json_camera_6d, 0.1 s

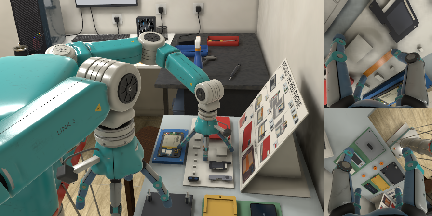R -64 157 589, 5 89 45, 2 -45 89, 126, tips 0 -73 123, 72 0 123, 0 72 123, -72 0 123. L 146 139 1198, 0 89 46, -10 45 -88, 82, tips 0 47 123, 87 0 116, 0 -49 123, -87 0 116. Base. Camera 687, -5 -89 -45
{"right": {"position": [-0.064, 0.157, 0.589], "rotation": [-0.999, 0.031, 0.042, 0.023, -0.451, 0.892], "gripper": 0.126, "thumb": [0.000, -0.073, 0.123], "index": [0.072, 0.000, 0.123], "middle": [0.000, 0.072, 0.123], "ring": [-0.072, 0.000, 0.123]}, "left": {"position": [0.146, 0.139, 1.198], "rotation": [0.995, 0.049, -0.092, -0.104, 0.455, -0.884], "gripper": 0.082, "thumb": [0.000, 0.047, 0.123], "index": [0.087, 0.000, 0.116], "middle": [0.000, -0.049, 0.123], "ring": [-0.087, 0.000, 0.116]}, "base": [0.000, 0.000, 0.000]}

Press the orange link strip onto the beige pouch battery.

{"right": {"position": [-0.064, 0.157, 0.589], "rotation": [-0.999, 0.032, 0.042, 0.023, -0.451, 0.892], "gripper": 0.126, "thumb": [0.000, -0.073, 0.123], "index": [0.072, 0.000, 0.123], "middle": [0.000, 0.072, 0.123], "ring": [-0.072, 0.000, 0.123]}, "left": {"position": [0.146, 0.138, 1.197], "rotation": [0.995, 0.051, -0.091, -0.105, 0.452, -0.886], "gripper": 0.075, "thumb": [0.000, 0.046, 0.123], "index": [0.083, 0.000, 0.118], "middle": [0.000, -0.044, 0.123], "ring": [-0.089, 0.000, 0.114]}, "base": [0.000, 0.000, 0.000]}
